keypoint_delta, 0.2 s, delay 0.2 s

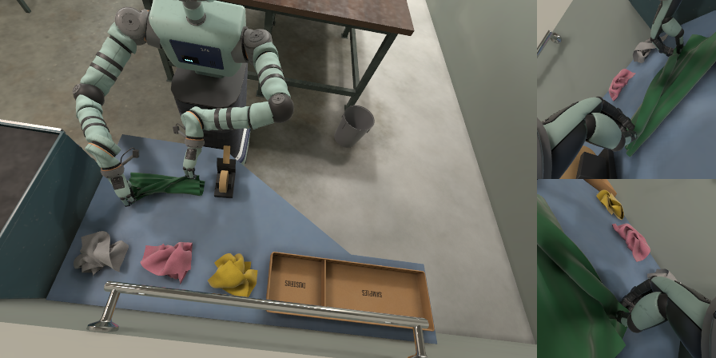R -394 864 318, 0 100 0, 30 0 -96, 1, tips 14 35 102, 18 47 104, 3 49 104. L -189 830 406, 3 98 -17, 11 17 98, 0, tips 13 -37 103, 17 -48 105, 3 -43 104. Base. Camera 875, 10 90 43, 99 -11 0

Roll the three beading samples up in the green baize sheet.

R501496500500499496497500505t500505499i500496499m500497500 L500500500t501493497i500508497m500501500
